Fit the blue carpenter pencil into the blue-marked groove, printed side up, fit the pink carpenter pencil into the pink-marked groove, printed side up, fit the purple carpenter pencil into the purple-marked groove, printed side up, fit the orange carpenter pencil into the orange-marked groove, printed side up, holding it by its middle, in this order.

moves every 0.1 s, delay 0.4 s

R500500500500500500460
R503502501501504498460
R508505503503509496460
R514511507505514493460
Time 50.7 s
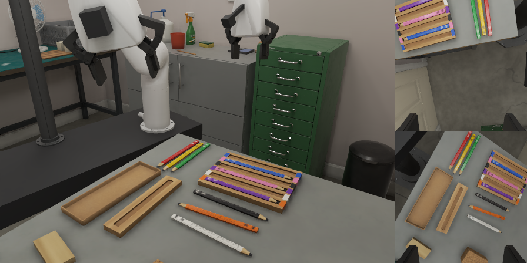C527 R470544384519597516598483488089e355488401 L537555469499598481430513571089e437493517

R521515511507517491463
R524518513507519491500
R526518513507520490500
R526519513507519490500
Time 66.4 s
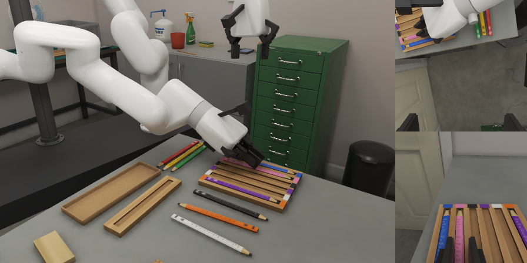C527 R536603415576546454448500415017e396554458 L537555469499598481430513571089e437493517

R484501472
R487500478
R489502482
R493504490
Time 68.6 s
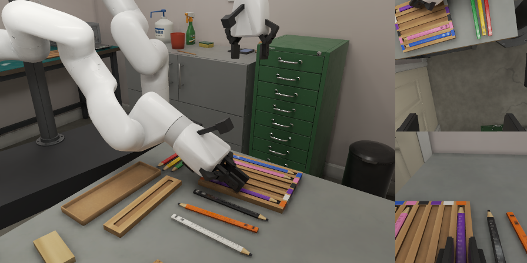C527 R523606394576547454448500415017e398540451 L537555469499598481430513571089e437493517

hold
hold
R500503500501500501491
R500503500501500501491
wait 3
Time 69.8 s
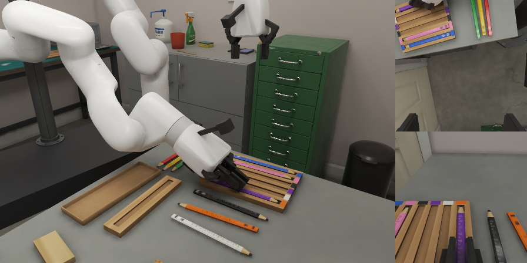C527 R524606394575547454448500415011e398540451 L537555469499598481430514571089e437493517

R499499501
R500495501
R503490506
R507486511
R511489519
R513495522
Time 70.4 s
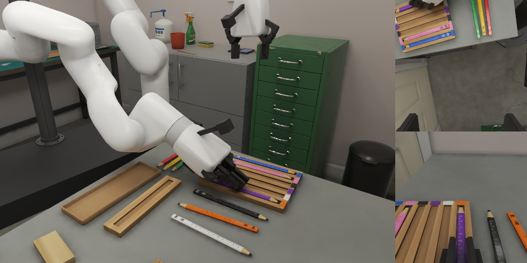C527 R523606394575547454448500415011e398540451 L537555469499598481430513571089e437493517

R513500523
R510501519
R506503511
R503505505
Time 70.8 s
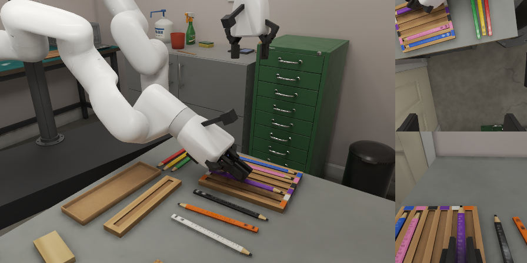C527 R526602399575547454448501415011e397539453 L537555469499598481430513571089e437493517

hold
hold
R500501500
hold
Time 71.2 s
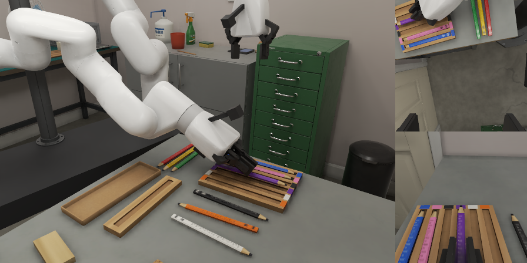C527 R530603405575547454448500415011e396545456 L537555469499598481430513571089e437493517

hold
hold
R500502500
R500503500
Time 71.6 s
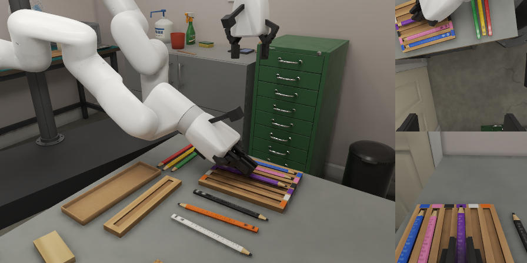C527 R530603405575547454448500415011e396546456 L537555469499598481430513571089e437493517

R500505500499500500500
R500504500
R500504500
hold
R500501500
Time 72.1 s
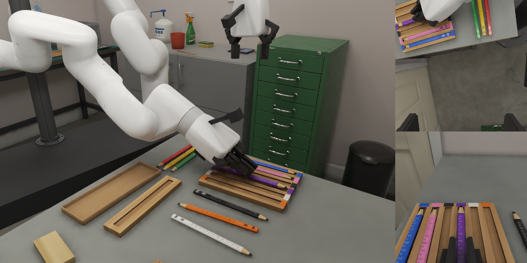C527 R530604405575547454448500415011e396547456 L537555469499598481430513571089e437493517

R500501500
hold
hold
hold
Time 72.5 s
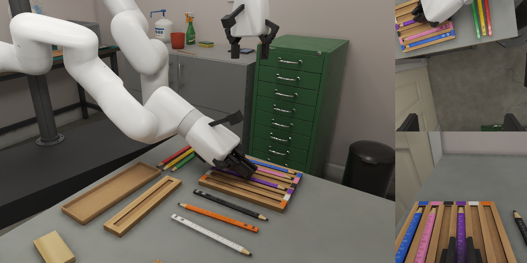C527 R530606405575547454448500415011e396548456 L537555469499598481430513571089e437493517

R500500500500500500510
R500500500500500500506
hold
hold
hold
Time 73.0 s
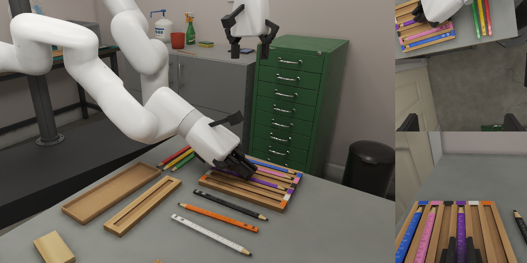C527 R530606405575547454448500415011e396548456 L537555469499598481430513571089e437493517

hold
R500494500
R499488499501500502500
R498481494504500507500
R495480487507500513500
R490485477509499517500
R486493473511499519500
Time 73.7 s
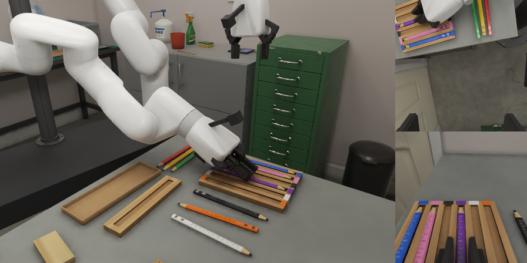C527 R530606405575547454448500415017e396548456 L537555469499598481430513571089e437493517

R484499471511499519500
R484498470511499519500
R483500471511498520500
R484499469511498519500e504480464
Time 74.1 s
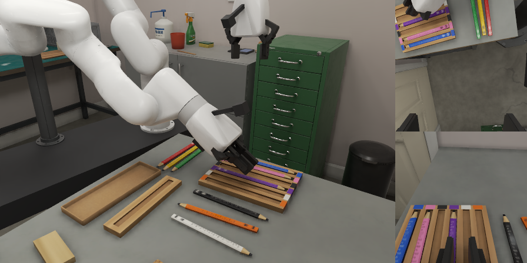C527 R528599400568559458448499415017e397532449 L537555469500598481430514571089e437493517

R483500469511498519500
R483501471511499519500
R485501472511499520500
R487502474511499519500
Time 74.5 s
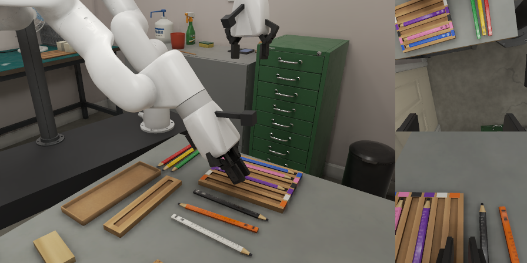C527 R522598389552579468449499414017e398518433 L537555469500598481430514571089e437493517

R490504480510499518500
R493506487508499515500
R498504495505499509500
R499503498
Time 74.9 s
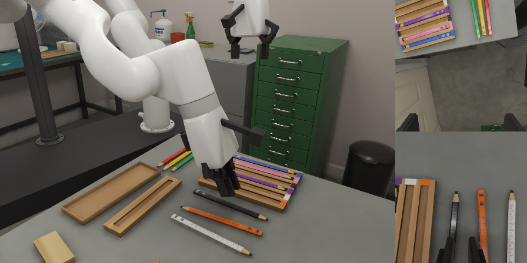C527 R515599378531593482451499413017e400514421 L537555469500598481430514571089e437493517

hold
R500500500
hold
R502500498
